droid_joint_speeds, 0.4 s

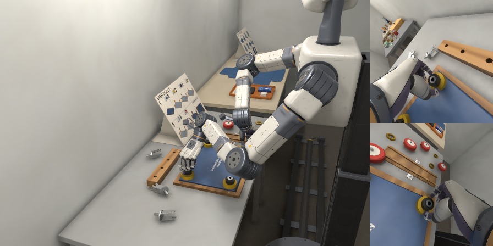R joints 73 18 -118 108 74 -100 -162, 343 -133 59, -1 0 -100, -15 -99 0, 29, tips 15 17 124, 15 77 125, 6 44 74, -10 40 66, -21 39 60. L joints 34 16 -54 87 1 -112 109, 534 155 59, 0 0 -100, -37 -93 0, 28, tips 16 -17 124, 15 -76 125, 7 -44 74, -10 -40 66, -21 -39 60. Torso joints 801. Base. Camera 88 1218 847, 35 -83 -44, -93 -37 -4

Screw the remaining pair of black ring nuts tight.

[-0.15, 0.14, 0.30, -0.27, 0.39, 0.06, 0.57, 0.95, 0.002, 0.021, -0.002, 0.002, -0.027, -0.004, 0.000, 0.000, 0.000, 0.000, 0.000, 0.000, -0.001, 0.000, -0.003, -0.01, 0.39, -0.23, 0.36, 0.14, 0.60, -0.64, 0.95, 0.001, -0.041, -0.007, 0.004, 0.041, -0.007, 0.000, 0.000, -0.008, 0.000, -0.002, -0.007, 0.002, 0.000, -0.008, 0.002, 0.000, 0.000, 0.000]
